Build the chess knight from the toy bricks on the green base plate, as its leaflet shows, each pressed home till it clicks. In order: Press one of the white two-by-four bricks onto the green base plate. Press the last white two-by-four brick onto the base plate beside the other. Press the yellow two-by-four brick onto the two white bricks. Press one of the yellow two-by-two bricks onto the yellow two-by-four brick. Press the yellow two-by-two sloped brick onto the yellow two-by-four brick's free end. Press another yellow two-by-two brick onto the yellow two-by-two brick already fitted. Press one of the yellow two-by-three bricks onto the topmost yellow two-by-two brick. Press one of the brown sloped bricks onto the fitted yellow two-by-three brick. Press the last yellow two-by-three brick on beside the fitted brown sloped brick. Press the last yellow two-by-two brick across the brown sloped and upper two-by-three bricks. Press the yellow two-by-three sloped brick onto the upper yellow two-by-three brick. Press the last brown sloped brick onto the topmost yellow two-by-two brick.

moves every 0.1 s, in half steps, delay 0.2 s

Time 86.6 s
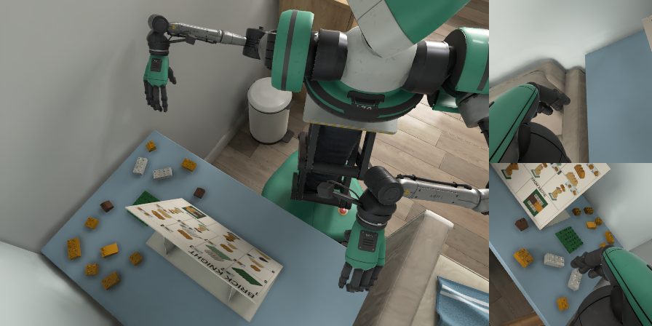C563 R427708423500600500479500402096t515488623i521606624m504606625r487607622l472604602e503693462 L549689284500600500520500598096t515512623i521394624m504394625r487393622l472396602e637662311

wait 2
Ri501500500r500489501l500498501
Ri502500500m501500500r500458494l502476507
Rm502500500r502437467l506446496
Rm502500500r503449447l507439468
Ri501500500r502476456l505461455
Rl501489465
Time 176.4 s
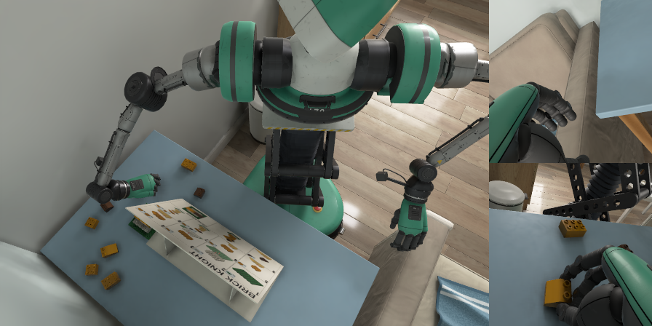C563 R405761365500596526594491533009t516534624i527576628m505540614r490543556l478542551e419681404 L602741310497599483516517597045t515483624i521423625m504422625r488422622l473420609e668652381

Rt500497500i500502499m500504501
Rt499492500i498503498m500518506r500498503l500499503
Rt499487500i497504498m500526508r500497504
Rt499485500m501524507r500498506l500498506
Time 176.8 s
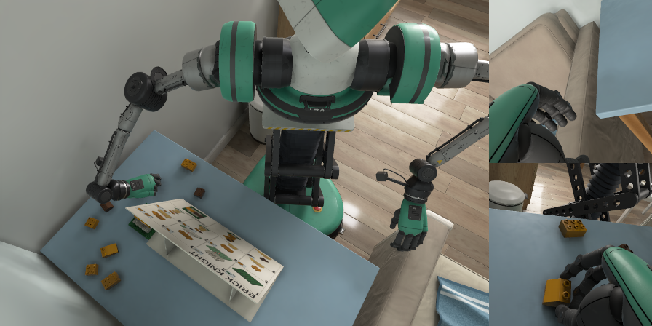C563 R405761365500596526594491533014t516531624i528577627m505544615r490543556l478542551e419681404 L602741310497599483516517597045t515483624i521423625m504422625r488422622l473420609e668652381

Ri498500499m501519504
Rt500492500m501512502l500500503
Rt500495501i499498500m501507502r500500502l501500502
Rt500496500m500503501r500500502
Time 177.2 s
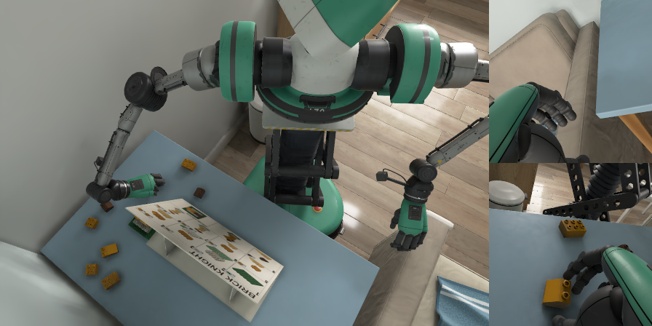C563 R405761365500596526594491533044t515517624i524580625m506573624r490540562l478539557e419681404 L602741310497599483516517597045t515483624i521423625m504422625r488422622l473420609e668652381

Rr500500502
Rt500497500m500501500r500500502l500500501
Rl500500501
hold
Rr500500501
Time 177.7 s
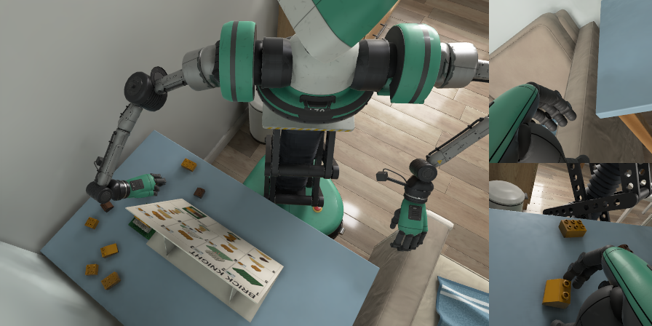C563 R405761365500597526594491533050t515514624i524579626m506578625r490540566l479539559e419681404 L602741310497599483516517597045t515483624i521423625m504422625r488422622l473420609e668652381

Rt500499500
R500488500
R500466500e485462507
R509450493498510499500t500502500i500498500m500499500e478444514
R524446485498526499500t500510499i500495499m500496499r500500498l500500499
R529458483496546501500t500503500i500498500m500499500r500499500l500499500
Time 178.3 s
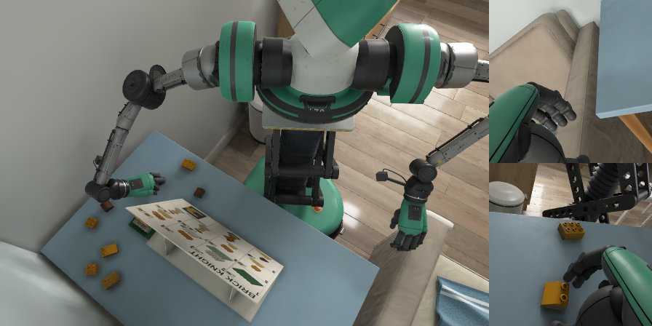C563 R405756365500597526594492532050t515513624i524578626m506578625r490540566l479539559e416674406 L602741310497599483516517597045t515483624i521423625m504422625r488422622l473420609e668652381

R521476488494568500500i500501500r500500501l500500501
R512492496491582501500r500500501
R507496498491584501500
R504496499492584504500e547530584
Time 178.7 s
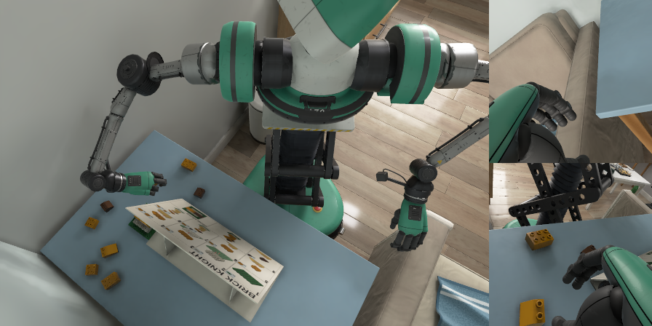C563 R410749362508597521600493494045t515517624i524576625m506577625r490540566l478539560e419675418 L602741310497599483516517597045t515483624i521423625m504422625r488422622l473420609e668652381

R506496500494584504500
R508496501495584507500
R508498501495584507500
R508498503497584508500e589536574
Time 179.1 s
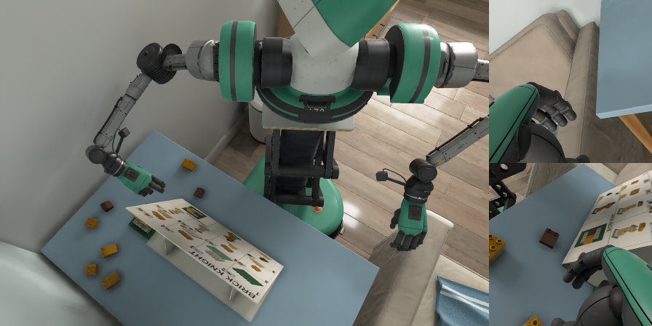C563 R412749361515598509577494437046t515517624i524577625m506577625r490540566l478539560e431681436 L602741310497599483516517597045t515483624i521423625m504422625r488422622l473420609e668652381

R505502504497584508500e601544563
R502502505499584508500e604542549
R499502508499584508500
R497504509501584509500
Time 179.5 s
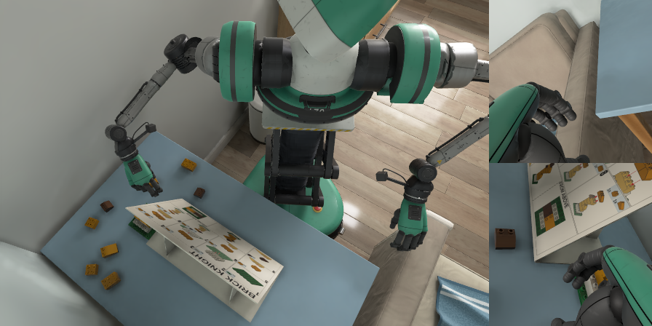C563 R413749361511599500526497403046t515517624i524577625m506577625r490540566l478539560e450689450 L602741310497599483516517597045t515483624i521423625m504422625r488422622l473420609e668652381

R497506509502584507500e580522520
R497506508504584506500e577532504
R498506506504584506500e577546485
R493506508507580505500e559542478
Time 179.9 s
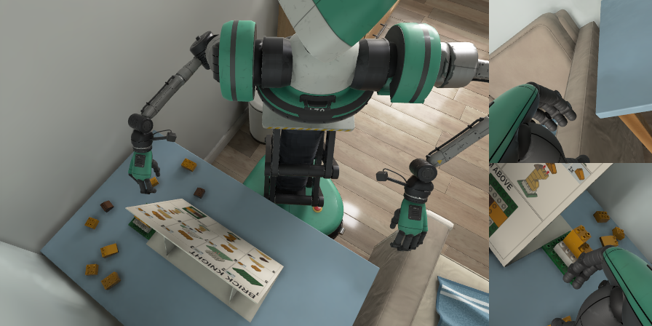C563 R412749363505600496464498407046t515517624i524577625m506577625r490540566l478539560e468693454 L602741310497599483516517597045t515483624i521423625m504422625r488422622l473420609e668652381

R490510511508574503500e528528480
R481510517505554504500e499506496
R474514525503526503500e478482514
R477514524e472474518
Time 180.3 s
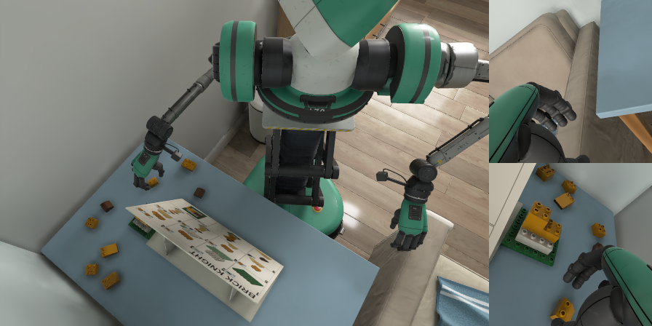C563 R409750365501600499420500440046t515517624i524577625m506577625r490540566l478539560e475699451 L602741310497599483516517597045t515483624i521423625m504422625r488422622l473420609e668652381

hold
hold
hold
hold
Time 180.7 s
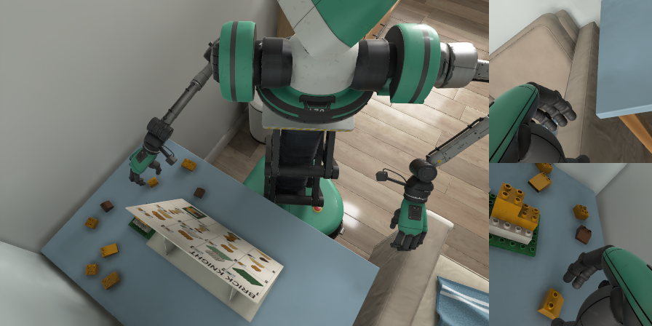C563 R406753369500600500416500445046t515517624i524577625m506577625r490540566l478539560e472695454 L602741310497599483516517597045t515483624i521423625m504422625r488422622l473420609e668652381

hold
R496520499501498498500
R495540496t500503500i500497500m500498500
R497544497t500509500i500491500m500492500
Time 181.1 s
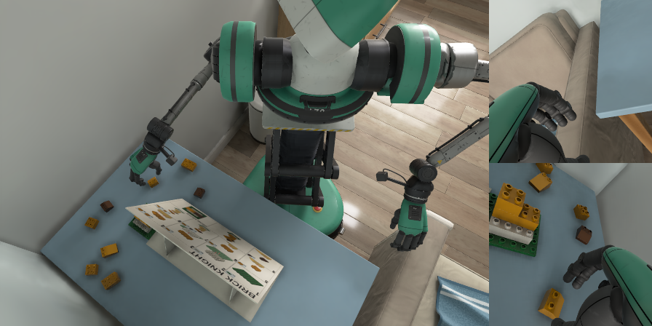C563 R406753369500600500416500445046t515517624i524577625m506577625r490540566l478539560e472696453 L602741310497599483516517597045t515483624i521423625m504422625r488422622l473420609e668652381

R501536498t500512500i500488500m500488500
R500522500t500511500i500488500m500488500
Rt500502500i500498500m500499500l501500499
Rt501513497i499495498m500497498r500500498l501500498
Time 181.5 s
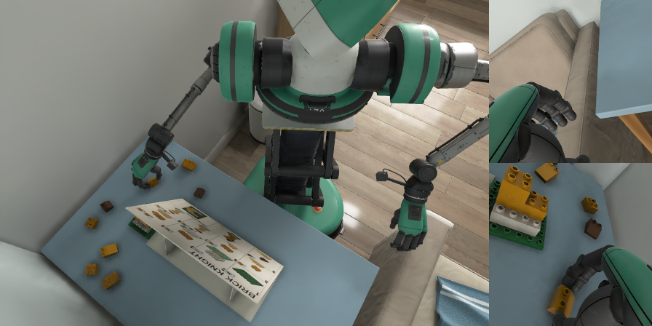C563 R405761368501600500417501445029t515525624i524568626m506569625r490540566l478539560e472698451 L602741310497599483516517597045t515483624i521423625m504422625r488422622l473420609e668652381

R501504503500500500500t502524492i498490496m499492495r500500497l501500497
Rt503528490i498487496m499488495r500500497
Rr500500497l500500497
R500498500t503527490i498484495m500486495r500500497
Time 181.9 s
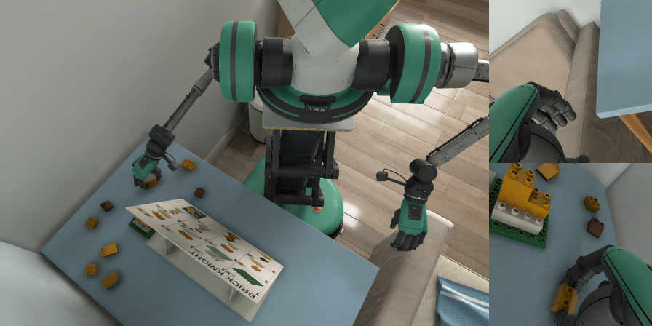C563 R405762368500600500417500445026t515527624i523568625m506568624r490540564l479539558e472698451 L602741310497599483516517597045t515483624i521423625m504422625r488422622l473420609e668652381

R500480500r500500497l500500498
R498458495500498500500r500500497l501501498
R497434471500490500500
R495422443500480500500r500501497l500501498
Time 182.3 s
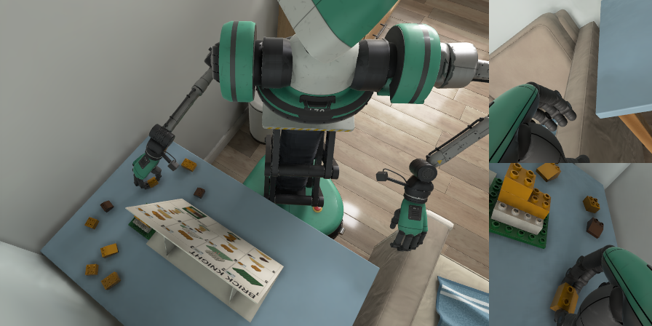C563 R405759368500600500417500445026t515527624i523568625m507568625r490540561l479540555e471697452 L602741310497599483516517597045t515483624i521423625m504422625r488422622l473420609e668652381

R491430416500470500500
R491446399500464500500
R491462393501466498500r499501498l500501498e400492446
R493474400499470497500
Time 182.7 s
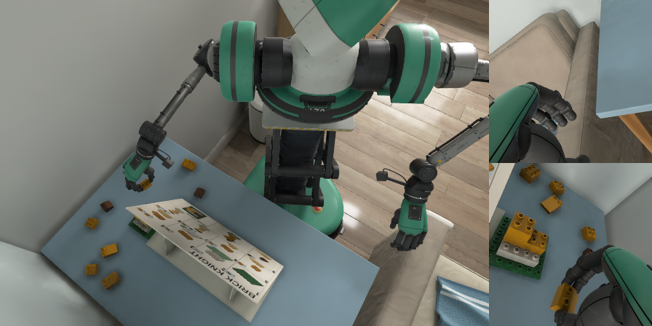C563 R404745355500600500427500431026t515527624i523568625m507568625r490541558l479541553e455695447 L602741310497599483516517597045t515483624i521423625m504422625r488422622l473420609e668652381

R494492426498480499500
R496506452497490501500r500502499
R499508478
R500504494
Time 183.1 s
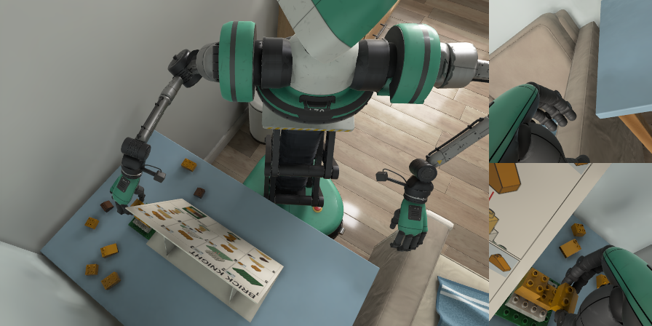C563 R403741336501600500442501419026t515527624i523568625m507568625r490541556l478542551e442695436 L602741310497599483516517597045t515483624i521423625m504422625r488422622l473420609e668652381

R500502500500500500500
hold
hold
R497508501499498497500
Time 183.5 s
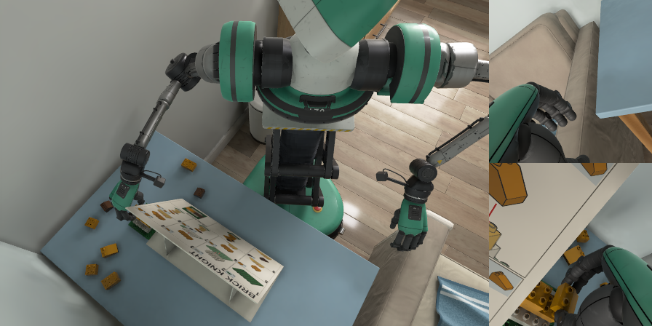C563 R402742335500600500442500418026t515527624i523568625m507568625r490543556l478542551e442695436 L602741310497599483516517597045t515483624i521423625m504422625r488422622l473420609e668652381

R496516501
R496524499498498499500
R498526499
R502524501
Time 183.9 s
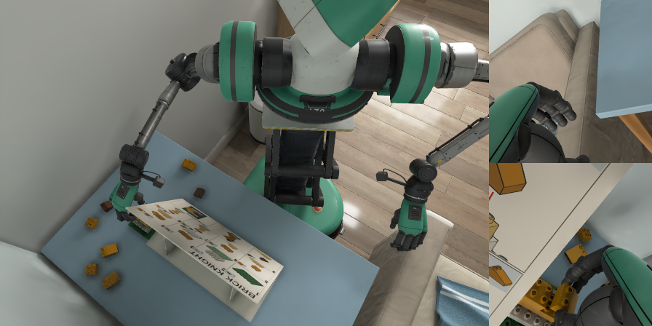C563 R402745335502600499443500418026t515527624i523568625m507568625r490543556l478542551e442696435 L602741310497599483516517597045t515483624i521423625m504422625r488422622l473420609e668652381

R503518499
R503512499
R502510501
R500510500
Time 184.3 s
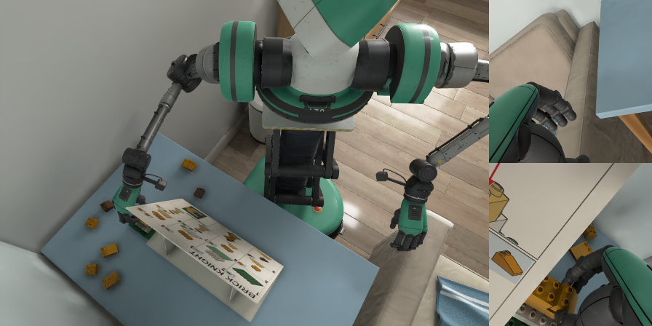C563 R402749334502600499443500418026t515527624i523568625m507568625r490543556l478542551e443697435 L602741310497599483516517597045t515483624i521423625m504422625r488422622l473420609e668652381

R500510500
R500514500
R500518500
R500518500
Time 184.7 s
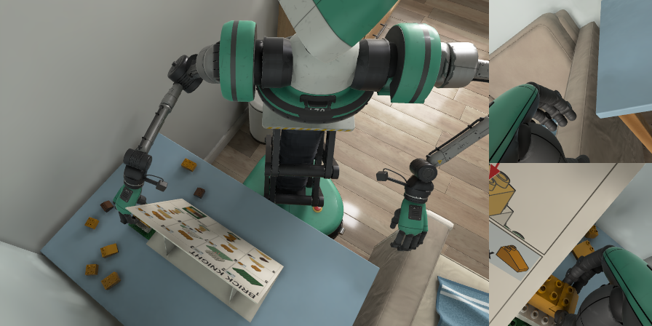C563 R402750334501600499443499418026t515527624i523567625m507567624r490543556l478542551e443697435 L602741310497599483516517597045t515483624i521423625m504422625r488422622l473420609e668652381

R499518502
R499520502
Rt502529490i499486496m499488496
hold
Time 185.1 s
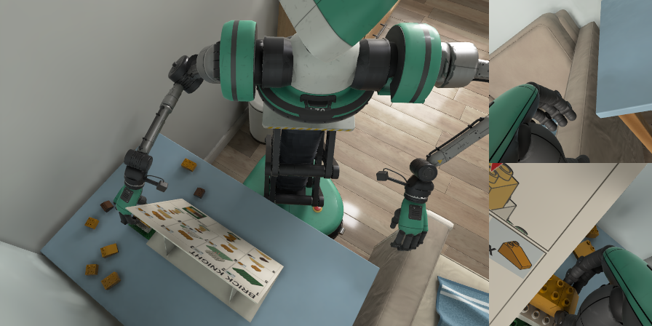C563 R402751334501600498443499418026t515526624i523567625m507567624r490543556l478542551e443697435 L602741310497598483516517597045t515483624i521423625m504422625r488422622l473420609e668652381

hold
R499508502
R499500502
R497500508
R494500517
R490500528
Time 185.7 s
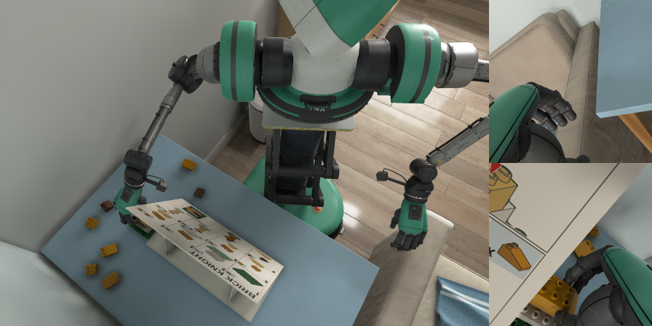C563 R402751334502600499443500418026t515527624i523567625m506567624r490543556l478542551e443697435 L602741310497599483516517597045t515483624i521423625m504422625r488422622l473420609e668652381

R489500536t503528490i498485496m499486495
R485500541
R485500543
R486500540
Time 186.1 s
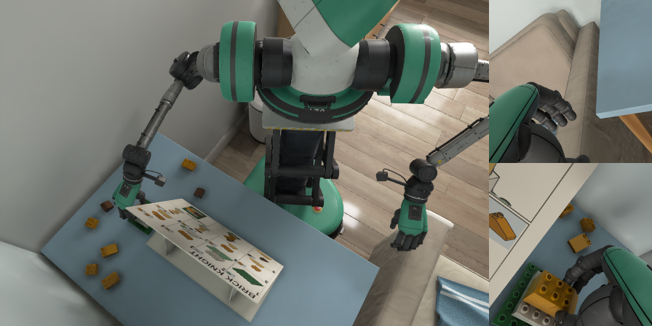C563 R400751341501600499443500418026t515527624i523567625m506568625r490543556l478542551e445695440 L602741310497599483516517597045t515483624i521423625m504422625r488422622l473420609e668652381

R489500532
R493502521
R495502513
R498502506
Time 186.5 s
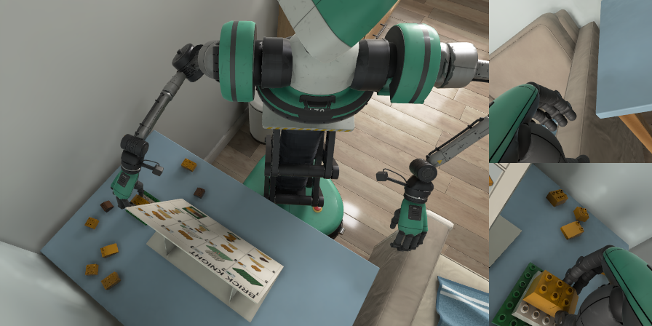C563 R397751348501600498443500418026t515527624i523567625m506567625r490543556l478542551e448692444 L602741310497599483516517597045t515483624i521423625m504422625r488422622l473420609e668652381

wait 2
R500500500t502515496i499492498m500493498
R500498500t499500500i500499500m500499500
Rt500499500i500501500m500501500
Rt500499500i500502500m500502500
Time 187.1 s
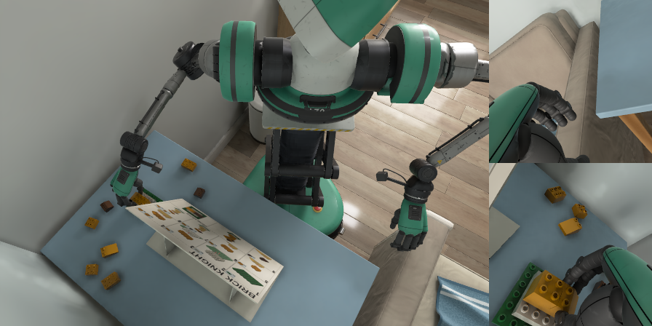C563 R397751349502600499443500418027t515525624i523567625m506568625r490543556l478542551e448692445 L602741310497599483516517597045t515483624i521423625m504422625r488422622l473420609e668652381

Rt500499500i500503500m500502500
Rt500498500i500503500m500503500
Rt500492500i500507500m500508500r500498504l500499503
R500496500t501493500m500506500r500499503
R500474500t501495500r500498507l501498506
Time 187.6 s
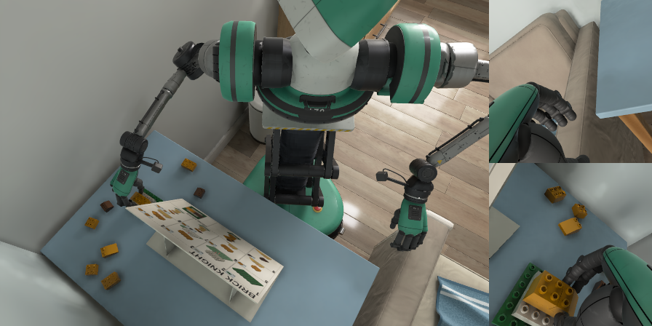C563 R397750349502600499443500418034t514523624i523571626m506571625r490543556l478542551e448692445 L602741310497599483516517597045t515483624i521423625m504422625r488422622l473420609e668652381

R492450499500504500500r500500504
R458434492500530500500i500501500m501501500r500499503l500500503e481500483
R423432484500558500500r500500502l500500502e467516455
R404448477500578500500r500500502l500500502e457526430
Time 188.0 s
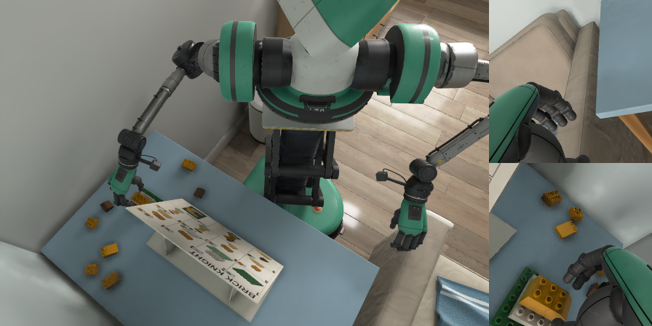C563 R395744349502600499440500420045t515517624i523576626m506576625r490541562l479539557e446691444 L602741310497599483516517597045t515483624i521423625m504422625r488422622l473420609e668652381

R399470475500588500500r500500502e449526410
R399490469502590501500r500500502e444516393
R406506460502590501500e441504379
R426536446502588501500
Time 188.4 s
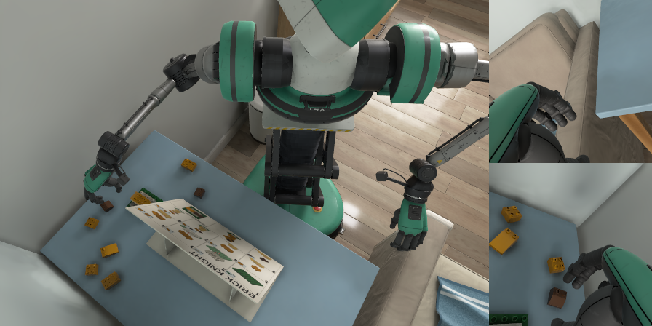C563 R375735344501600498406501465046t515516624i523577626m507577625r490541564l478540559e436696426 L602741310497599483516517597045t515483624i521423625m504422625r488422622l473420609e668652381

R443560440502580501500e462494361
R454552450503556503500e476488388
R459532471501532503500e489488424
R476516489499514502500
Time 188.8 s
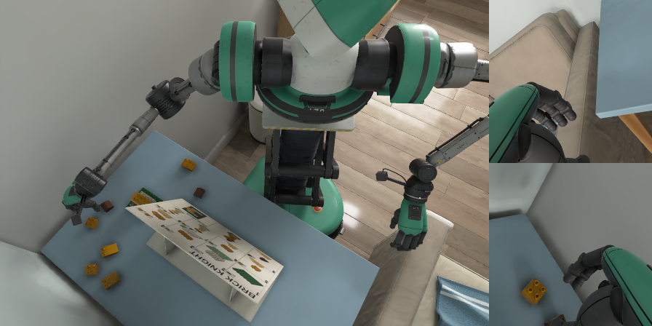C563 R360743333502600500403502524046t515516624i523577626m507577625r490541565l478540559e427695399 L602741310497599483516517597045t515483624i521423625m504422625r488422622l473420609e668652381

R492504497
hold
hold
hold
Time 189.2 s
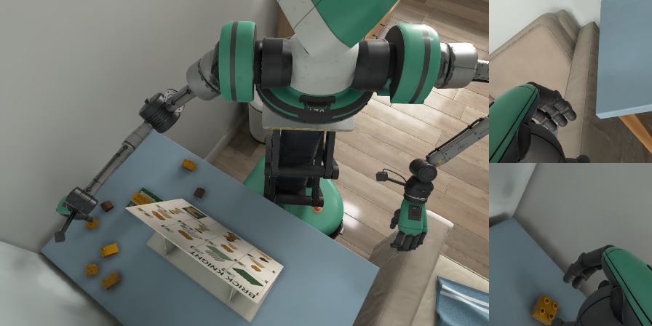C563 R356746331501600500406501533046t515516624i523577626m507577625r490541565l478540559e427694395 L602741310497599483516517597045t515483624i521423625m504422625r488422622l473420609e668652381

R497500501 B501501500
R494500506 B502503500
R490500509 B503505500
R488498511 B504507500
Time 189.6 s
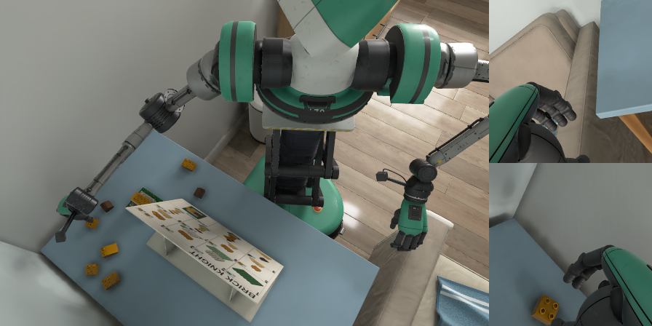C563 R356746331500600499405501533046t515516624i523577626m507577625r490541565l478540559e427694394 L602741310497599483516517597045t515483624i521423625m504422625r488422622l473420609e668652380

R483498511 B505509501
R480498514 B506511501
R478498515 B506512500
R477498517 B507513500
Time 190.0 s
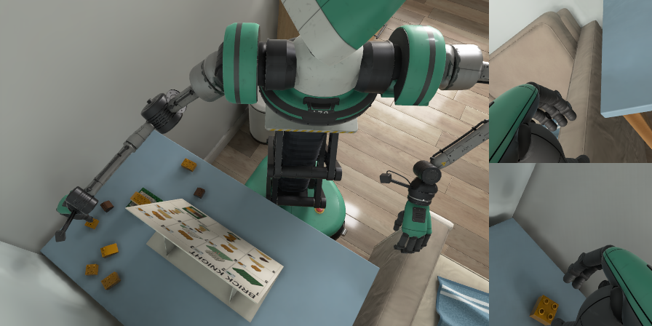C563 R356746331500600500405501532046t515516624i523577626m507577625r490541565l478540559e430693392 L605741308497599483516517597045t515483624i521423625m504422625r488422622l473420609e672652378

R474500519 B508514501
R474500518 B508514501
R475498517502502501500 B507513500
R476498519 B507513500
